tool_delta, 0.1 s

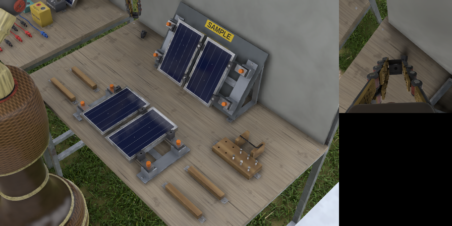R -177 1320 1957, 8 99 13, 99 -7 -12, 29. Base. Camera 1475, 0 73 69, 100 0 0

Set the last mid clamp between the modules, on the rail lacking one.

R435502490503499492471 B500500500
